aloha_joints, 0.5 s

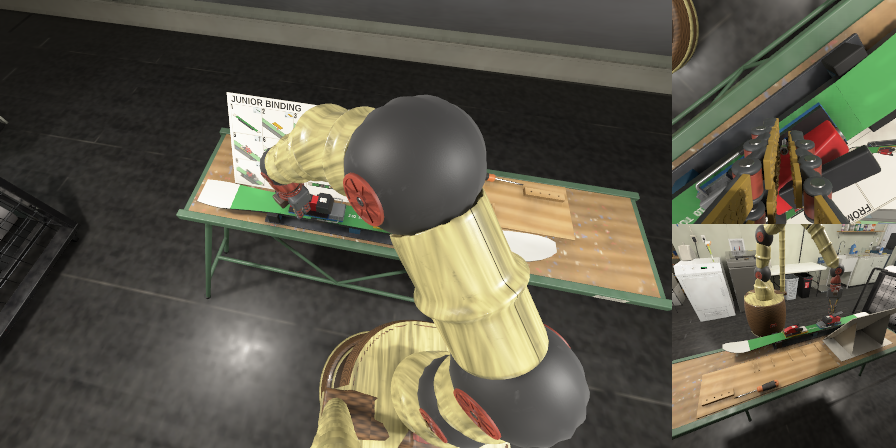R joints -45 10 34 96 -15 33 -85, 460 368 113, 19 -1 -98, 61 79 11, 8. Torso joints 254. Base. Camera 39 205 867, 46 6 -89, 14 -99 0
[-0.779, 0.182, 0.588, 1.677, -0.269, 0.575, -1.480, 0.06, 0.254, 0.000, 0.000, 0.000]

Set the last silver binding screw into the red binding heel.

[-0.777, 0.194, 0.589, 1.668, -0.271, 0.571, -1.480, 0.00, 0.254, 0.000, 0.000, 0.000]
